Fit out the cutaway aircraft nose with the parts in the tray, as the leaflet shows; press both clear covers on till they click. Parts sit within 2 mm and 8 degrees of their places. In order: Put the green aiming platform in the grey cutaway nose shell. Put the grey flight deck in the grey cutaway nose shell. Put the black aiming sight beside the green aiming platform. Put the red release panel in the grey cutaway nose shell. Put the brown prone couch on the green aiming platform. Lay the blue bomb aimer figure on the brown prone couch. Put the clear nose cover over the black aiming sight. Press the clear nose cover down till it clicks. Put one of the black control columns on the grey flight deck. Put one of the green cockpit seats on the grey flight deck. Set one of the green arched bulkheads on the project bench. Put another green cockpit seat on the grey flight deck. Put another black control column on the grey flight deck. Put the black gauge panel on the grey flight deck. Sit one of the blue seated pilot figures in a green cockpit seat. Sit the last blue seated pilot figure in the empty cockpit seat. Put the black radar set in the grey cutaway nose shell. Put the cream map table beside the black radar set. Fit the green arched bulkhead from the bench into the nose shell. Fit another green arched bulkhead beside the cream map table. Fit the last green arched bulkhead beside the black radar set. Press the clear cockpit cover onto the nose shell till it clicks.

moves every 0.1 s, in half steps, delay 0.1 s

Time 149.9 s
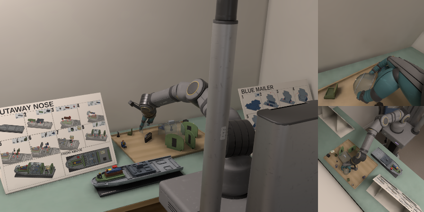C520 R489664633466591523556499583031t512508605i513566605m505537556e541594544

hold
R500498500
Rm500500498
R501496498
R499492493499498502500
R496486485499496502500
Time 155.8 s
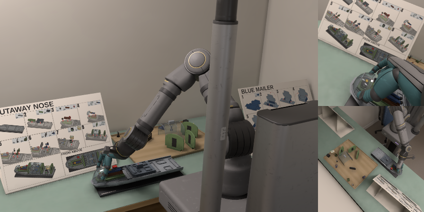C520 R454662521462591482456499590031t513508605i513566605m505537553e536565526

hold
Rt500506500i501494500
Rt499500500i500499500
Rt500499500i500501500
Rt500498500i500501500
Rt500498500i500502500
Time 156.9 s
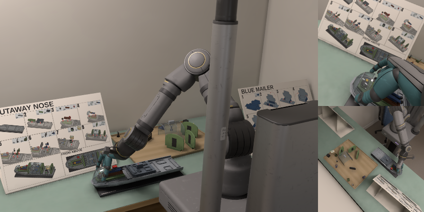C520 R454662521462591482456499590044t513501605i513577605m505536557e536565527

Rm500500504
Rm500500503
R502498501m500500502
hold
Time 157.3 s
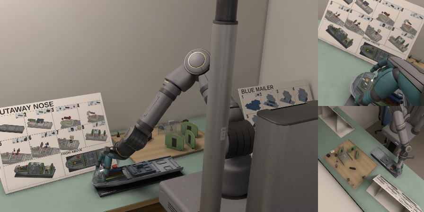C520 R454662520462591482456499590043t513501605i513577605m505536562e536565527

R502494501
R502488501
R502476501
R500462500e518474482
R497458501503500495500t500503500i500496500
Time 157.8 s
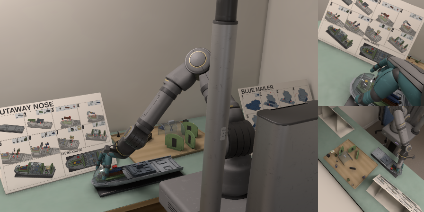C520 R454659520462591482456499590043t513501605i513577605m505536562e538562525

R495466497507502486500
R492478494511500479500t500503500i500496500
R491486491513500473500t500503500i500496500
R492490494512500475500t500503500i500496500
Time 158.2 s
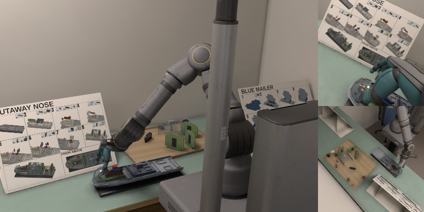C520 R453654520472595488456499590037t513504605i513572606m505536562e536558519

R494492495510500480500t500503500i500496500
Rt500503500i499495500
R500498500t500503500
Rt500503500i500495500
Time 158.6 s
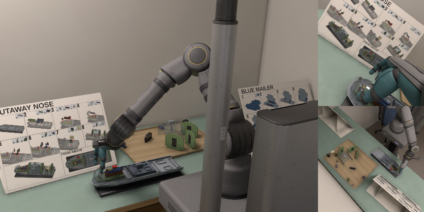C520 R452653519480598492456499590032t512507605i513567606m505536562e534558517

R502502501t500503500i500495500
Rt500504500i500494500
R502502501t500504500i500494500
Rt500504500i500494500
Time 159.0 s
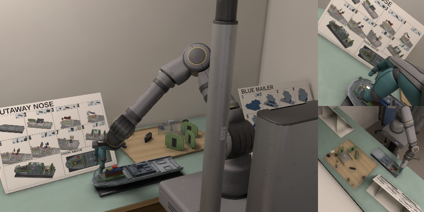C520 R452654519480598492456499590025t513511605i513562606m505536562e533559517

R501502503t500505500i500494500
Rt500505500i500494500
Rt500505500i500494500
R502502501t500505500i500494500
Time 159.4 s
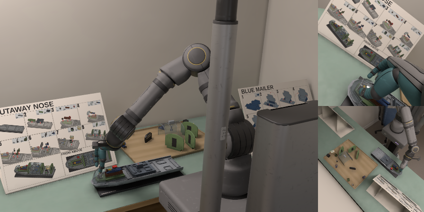C520 R452654519480598492456499590017t513516605i513555606m505536562e533559518

Rt500505500i501493500
Rt500505500i501493500
Rt500506500i501493500
R500502500t500506500i501494499
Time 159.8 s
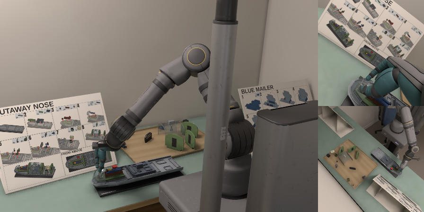C520 R452655519480598492456499590007t513522605i514547606m505536562e533559518

Rt500506500
Rt500506500
R501500503t500506500
R501504503t500506500
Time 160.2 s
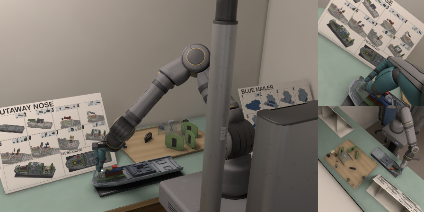C520 R452655519480598492456499590000t513529605i514542605m505536562e533559518

R501510503t500506500
R502514501t500503499i500499500
R503518504t500507497i501494498m500500499
R504520504t500512496i502489496m500500497
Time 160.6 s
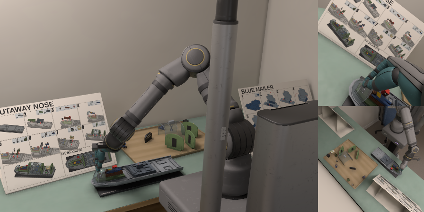C520 R452656519480598492455498589000t514532605i514542605m505536562e532560518

R505524503499500497500t500513495i502488495
R505526503m500500497
R504526504m500500497
R504526504
